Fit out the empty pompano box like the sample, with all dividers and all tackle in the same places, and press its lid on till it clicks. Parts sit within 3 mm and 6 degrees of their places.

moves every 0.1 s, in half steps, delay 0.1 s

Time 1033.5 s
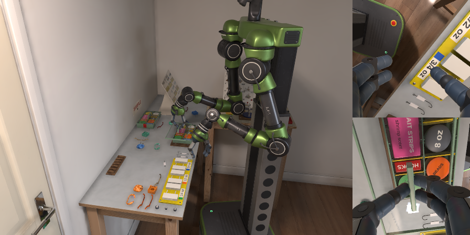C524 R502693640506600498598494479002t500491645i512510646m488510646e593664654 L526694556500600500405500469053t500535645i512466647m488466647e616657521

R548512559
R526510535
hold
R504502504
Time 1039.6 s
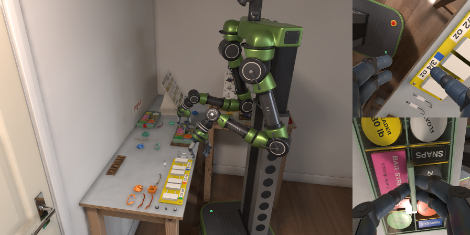C524 R510701651506600499598494480004t500491644i512512646m488511646e609659651 L526694556500600500405500469053t500535645i512466647m488466647e616657521

R500500500t500497500i500504500m500504500
Rt500492500i500506500m500506500
Rt500491500m500504500
Ri500503500m500503500
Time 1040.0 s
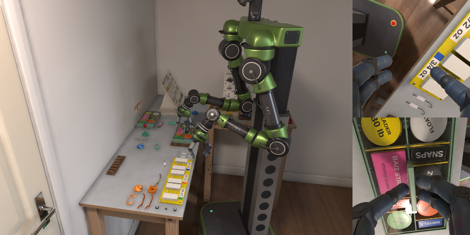C524 R510701651506600499598494480012t500487645i512516646m488516646e609659651 L526694556500600500405500469053t500535645i512466647m488466647e616657521

Rt500497501
hold
R502490500
R502478500
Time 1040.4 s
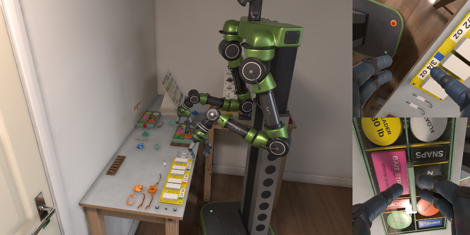C524 R510701651506600499598494480022t500480645i512518646m488518646e608659651 L526694556500600500405500469053t500535645i512466647m488466647e616657521

R502460500
R500444500
R500430500
R500422500
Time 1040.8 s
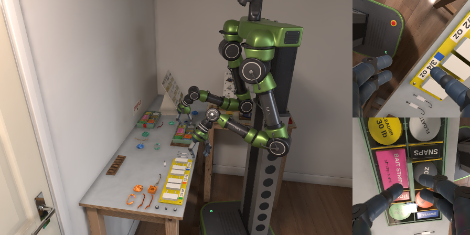C524 R510694651505600499598494480021t500480646i512519646m488519646e607660651 L526694556500600500405500469053t500535645i512466647m488466647e616657521

R502426500
R502440500
R502460500
R500478500
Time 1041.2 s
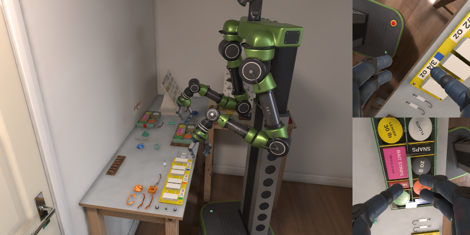C524 R510682651505600499598495480021t500480646i512519646m488519646e603661651 L526694556500600500405500469053t500535645i512466647m488466647e616657521

hold
hold
hold
hold
